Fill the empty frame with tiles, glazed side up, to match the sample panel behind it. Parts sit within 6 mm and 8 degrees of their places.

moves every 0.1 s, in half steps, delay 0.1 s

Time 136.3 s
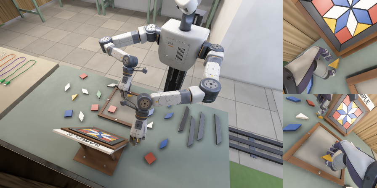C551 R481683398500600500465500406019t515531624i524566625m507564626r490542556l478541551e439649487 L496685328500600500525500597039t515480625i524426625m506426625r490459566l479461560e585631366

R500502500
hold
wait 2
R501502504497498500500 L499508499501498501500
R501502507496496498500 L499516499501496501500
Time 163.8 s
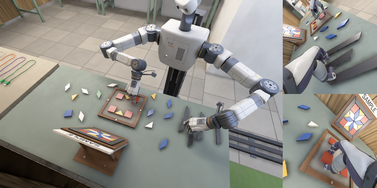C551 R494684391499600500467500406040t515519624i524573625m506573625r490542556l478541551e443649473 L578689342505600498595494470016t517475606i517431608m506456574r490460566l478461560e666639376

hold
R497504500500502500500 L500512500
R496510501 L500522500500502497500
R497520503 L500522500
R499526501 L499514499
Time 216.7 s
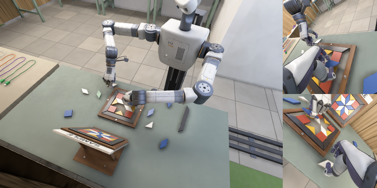C551 R453687424500600500485500401023t516520606i517573607m507544574r490540566l479539559e440636529 L490685383501600500546500411015t517474607i517434608m507455562r490458556l478458551e577639370

R494506508 L489506502
hold
hold
hold
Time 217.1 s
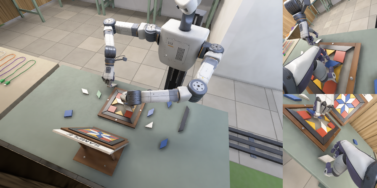C551 R451689427500600500486500401023t516520606i517573607m507544574r490540566l479539559e441636533 L486686383500600500544500410015t517475607i517434608m507455562r490458556l478458551e573640373

hold
R500508500501498501500 L501502501500502497500
R500516500 L501506501499504496500
R500520500 L500514503
R500518500 L499520501
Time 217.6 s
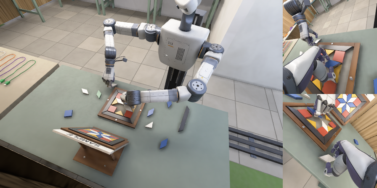C551 R451691427500600500487500401023t516520606i517573607m507544574r490540566l479539559e441636532 L487687384502600499542499409015t517475607i517434608m507455562r490458556l478458551e572640373

R501512501 L500518500
R501508501 L500510500
hold
hold
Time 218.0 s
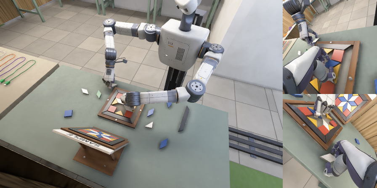C551 R451693427500600501487501401023t516520606i517573607m507544574r490540566l479539559e441637532 L487690384502600499542498409015t517475607i517434608m507455562r490458556l478458551e572641374

hold
Rt501505500i501496501 Lt500495498i501506498r500499499
Lt500498499i500502499r500499500
Ri501495500 Lt500501500i500499500r500501500
Rt500502500i500495500 Lt500504501i500497500r500501500
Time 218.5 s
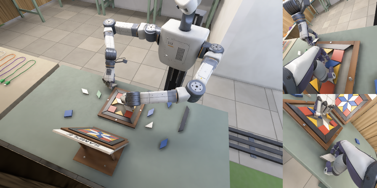C551 R451693427500600501487500401017t517524606i517570608m507544574r490540566l479539559e441637532 L487690384502600499542498409015t517474607i517433608m507455562r490457556l478458551e572641374

Ri500495500 Lt499506500i499494500
Rt500502500i500495500 Li499494500m500501505r500501504l501502502
Rt500500499i500499499 Lm500502507l500501503
Rt500503499i500497498m500500498r500501498l500501498 Lt500500499m500501509r500501507l500502506
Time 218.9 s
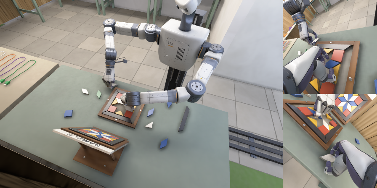C551 R451693427500600500487500401015t517525607i517566608m507544574r490540566l479539559e441637532 L487690384502600499542498409023t516480607i516427608m507456565r491459558l478460553e572641374

R500498500t500505498i501495497m500500497r500500497l501500497 Lm500500506
R500482500m500500497r500500497l501500497 L500496500m500499504r500500504l500500503
R501462499t500506498i501493498m500500497r500500497l501501497 L501490499m500499502l501500502
R507454490500496500500m500500497r500500497l500500497 L510478496r500500502
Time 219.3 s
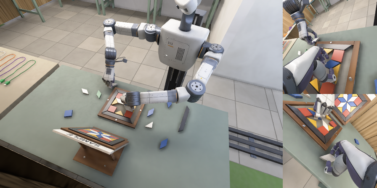C551 R451691427500600500487500401015t517525607i517566608m507544571r490540563l479539556e441637532 L487690384502600499542498409023t516480606i516427608m507457573r491460564l478461558e572641374

R518456478500490500500m500500497r500500497l500500498 L519470494500498500500m500500501
R534466460501482499500t501506497m500500497r500500497l500500498 L534474487500496500500l500500501
R550476442500476500500e483504431 L549482479500494500500
R566488424500468500500i501492497m500500497r500501497l500501498e480506412 L567492473501494501500
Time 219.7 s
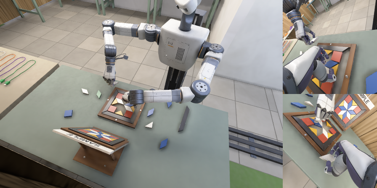C551 R456683421500600501496501400015t517526607i517566608m507544567r490540559l479539553e439636528 L492685382502600499544498410023t516480606i516427608m507456574r491460566l479461559e576639371

R575498413500462500500e485508393 L577498469501492501500e585498465
R581504408500458500500m500500497l500501499 L583506469501492501500e589502469
R579508412499460499500t499506497m500501498r499501499l500501499 L580508469501492501500e584506476
R571514423499464499500 L570516473501494501500e576512484
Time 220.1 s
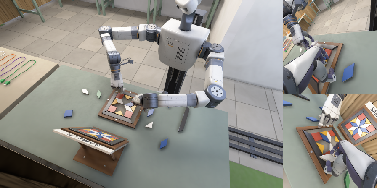C551 R472682404500600501523501403015t518526607i517566609m507544564r491541557l479541552e436638507 L507685376501600499548499413023t516480606i516427608m507456574r491460566l479461559e593639364

R557516435499470499500 L557518477500494500500e561508489
R540516455499478501500r500502499l500501500 L542520486
R525514471500486500500 L526516492501498499500
R510508488 L510508496
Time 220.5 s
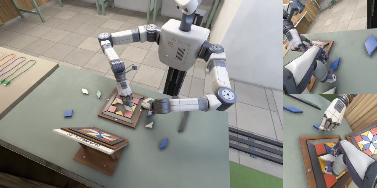C551 R482686392500600501542501409015t517526607i517566609m507545563r490543556l478542551e438641489 L518688372501600499551499414023t516480606i516427608m507456574r491460566l479461559e606641361

R503504497
R500500500497500500500 L500500500
hold
hold
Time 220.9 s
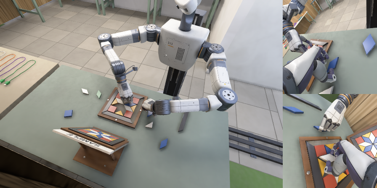C551 R483686391500600500543500410015t517526607i517566609m507545563r490543556l478542551e438642487 L519689371501600500552500414023t516480606i516427608m507456574r491460566l479461559e608642361

hold
R499504499502500493500 L500508500499498501500
R497506500505498487500 L501514501
R497514500503498489500 L501518501
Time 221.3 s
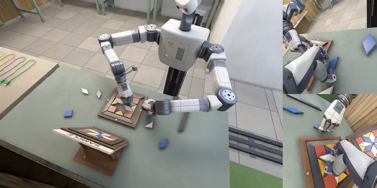C551 R483687391503600501543499410015t517526607i517566609m507545563r490543556l478542551e438642487 L519690371500600499552499415023t516480606i516427608m507456574r491460566l479461559e608642361

R500518500 L500518500
R500516500 L500514500
R500510500 L500508500
L500502500501500501500
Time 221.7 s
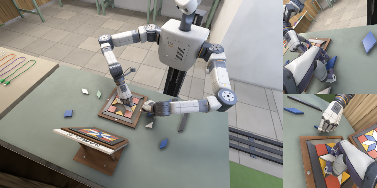C551 R483690391506600501544498410015t517526607i517566609m507545563r490543556l478542551e438644487 L519693371500600499552499415023t516480606i516427608m507456574r491460566l479461559e608644361

hold
hold
R500502500t499504498i501494497 Lt501495500i501505499
Rt500501499i501498499
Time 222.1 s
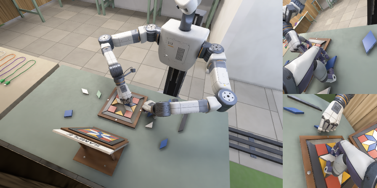C551 R483690391506600501544498410015t517526607i517566609m507545563r490543556l478542551e439645487 L519693371500600500552500415023t516480606i516427608m507456574r491460566l479461559e609644362

Rt500499500i500501500 Li501505500
Rt500496500i500503500 Lt500498500i500505500
Rt499494500i499506500 Lt500498500i500505500
Rt499493501i498508500m500499505r500498503l501498503 Lt500498500i500505500
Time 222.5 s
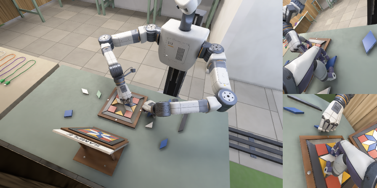C551 R483690391506600501544498410018t517524607i517568608m507545563r490543556l478542551e439645487 L519693371500600500552500415015t517475606i517433608m507456574r491460566l479461559e609644362

R500500500t499494500i499507499m500498507r500499503l500499503 Lt499500499i500501499
Ri499505499m500498508r500498506l501498505 Lt500498499i501503498m500500498r499500498l500500498
Ri500501499m500500506r500499503l500499503 Lt500495498i501505497m500500497r500500497
Ri500498500 Lm500500497l501500497
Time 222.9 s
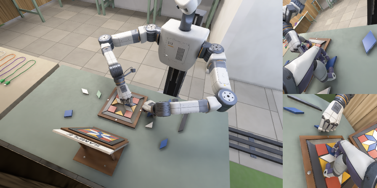C551 R483690391506600501544499410027t516517607i516576607m507543571r490541561l478540555e439645487 L519693371500600500552500415015t517475606i517434608m507456573r490460565l478461558e609644362

Rt501500499m499501502r500500502l500500502 Lt500494498i501508497m500500497r500500497
Lm500500497r500500497l501499498
Rt501501499i500499500m500500501r500500502 Lm500500497l501500498
Rt502501500r500500502l500500502 Lm500500497r500500497l500500498
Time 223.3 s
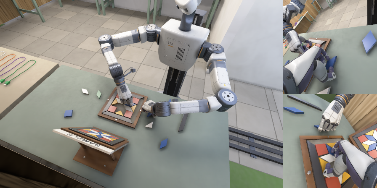C551 R483690391506600502544499410026t517518606i516574607m506544574r490541563l478540558e439645487 L519693371500600500552500415014t517475607i517434608m507456569r490460561l479460556e609644362

Rt501501500r500500502 L500498500
R500494500t499502500l501500501 L500482500m500500497r500499497l500500498
R500486503r500499501 L497464500
R500474511500494503500r500499501 L489454500500496500500m500500497l500499498
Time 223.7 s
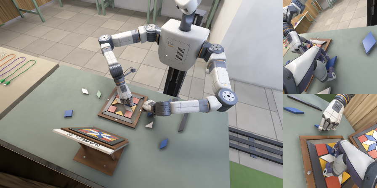C551 R483690391506600501544498410024t517520606i516573607m506543574r490541565l479540559e439645487 L519691371500600500552500415014t517475607i517434608m507456566r491459558l479460553e609644361

R498466527500486503500 L477458502500490500500m500499498r499499498
R494464552498472504500 L455466501500480500500e470472500
R490464575498460504500 L433476502500470500500e460478504
R489470585497456506500 L412488503499460499500r500498499l500499499e445482508
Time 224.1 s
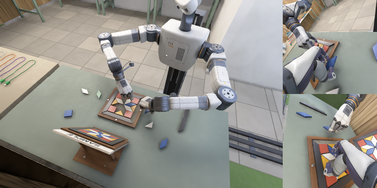C551 R483683398503600501556499417023t516520606i516573607m506543574r490540566l479540559e437642491 L512683371500600500561500421015t517475607i517434608m507455563r490458556l478459552e605639361

R489476582497456506500 L399496504500454500500e437486512
R492486562498466504500 L392504502500450500500
R494490538500478503500e499492525 L394508501499450501500
R498498518e500490511 L407514502499456501500
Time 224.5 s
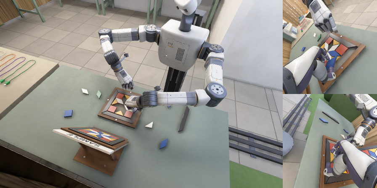C551 R480678413500600499576500435023t516520606i516573607m506543574r490540566l479540559e436641503 L492682372501600500583500444015t517475607i517434608m507455563r490457556l478458551e592636364

R500498508501496499500 L422518502499464501500
R501500501 L446518501499474501500
L466514499499484501500
L485510498
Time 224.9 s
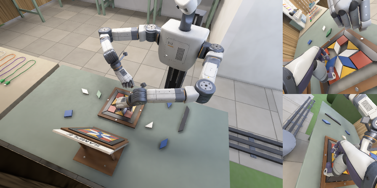C551 R480678414500600500578500437023t516520606i516573607m506543574r490540566l479540559e436639504 L478685372501600500593499464015t517475607i517434608m507455563r490457556l478458551e581635368

hold
L500500500499498501500
L500500500
hold
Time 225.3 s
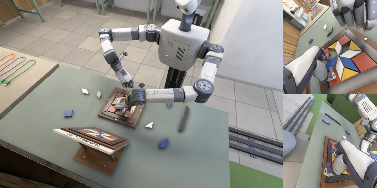C551 R480678414500600500578500437023t516520606i516573607m506543574r490540566l479540559e436639504 L476686372500600500594500467015t517475607i517434608m507455563r490457556l478458551e579635369

hold
hold
L500502503503500497500
L498506504504498496500
L500514503
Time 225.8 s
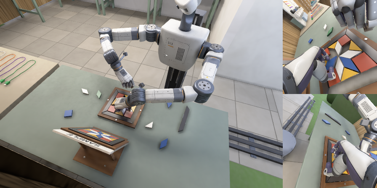C551 R480678414500600500578500437023t516520606i516573607m506543574r490540566l479540559e436640504 L476687373501600501594499467015t517475607i517434608m507455563r490457556l478458551e579635369

L501520501
L500516500
L500510500
hold
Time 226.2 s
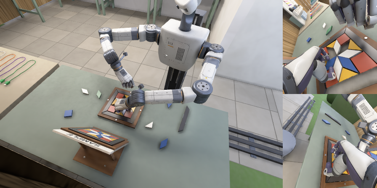C551 R480678414500600500578500437023t516520606i516573607m506543574r490540566l479540559e436640504 L476690373502600501595499468015t517475607i517434608m507455563r490457556l478458551e578637369

hold
hold
Lt501495497i501505498
Lt500498499i500502499
Lt500501500i500499500
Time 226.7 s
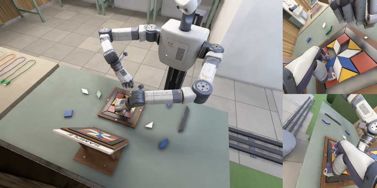C551 R480678414500600500578500437023t516520606i516573607m506543574r490540566l479540559e436639504 L476690373502600501595499468015t517475607i517434608m507455563r490457556l478458551e578638370

Lt499504501i500497500
Lt499506500i500495500
Li499494500m500501505r500502504l500501504
Lt499502499m500500506l500501503
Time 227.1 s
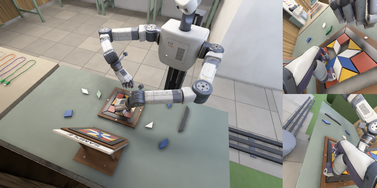C551 R480678414500600500578500437023t516520606i516573607m506543574r490540566l479540559e436639504 L476690373502600501595499468020t517478607i517431608m507455563r490457556l478458551e578638370

Lm500500506r500502507l501502506
Lm500500506r500500504l500501503
Lm500501505r500500504l500500503
Lr500500502l500500502
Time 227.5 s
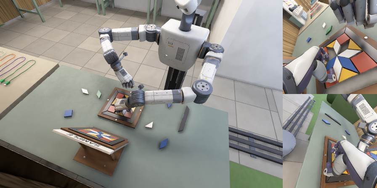C551 R480678414500600500578500437023t516520606i516573607m506543574r490540566l479540559e436639504 L476690373502600501595499468023t516480607i516427608m507456570r490459562l478461556e578638370

Lr500500502
Lr500500502
Ll501500501
Lr500501501
L500494500
L501488499
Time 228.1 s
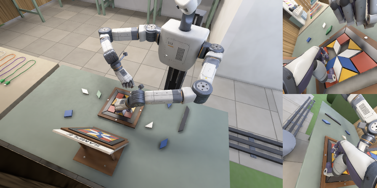C551 R480678414500600500578500437023t516520606i516573607m506543574r490540566l479540559e436639504 L476690373502600501595499468023t516480607i516427608m507457574r490459566l479461559e578638370

R511502498 L513476496
R527502491 L527470491
R552504482 L550470483
R573506473 L573476473e572482471
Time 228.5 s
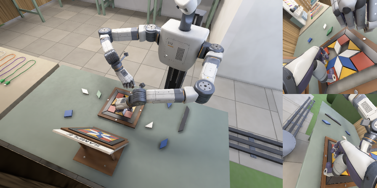C551 R483679414500600500578500437023t516520606i516573607m506543574r490540566l479540559e436640503 L479686372502600501595499468023t516480607i516427608m507457574r490460566l479461559e581636368

R596508465 L596484465e594488469
R612508461 L610488460500500500500e607490471
R617508459 L617492459
R617510459 L617492459500500500500
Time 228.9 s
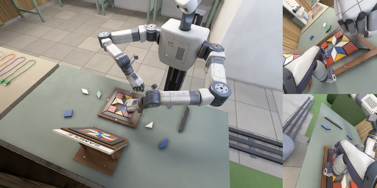C551 R501680407500600500578500437023t516520606i516573607m506543574r490540566l479540559e438641489 L497682366501600501595499468023t516480607i516427608m507457574r490460566l479461559e599633362

R617508459e538500394 L617490459500500500500
R620510459 L617490459
R620514459 L619490460500500500500e610496509
R616520460 L616492460e603496516
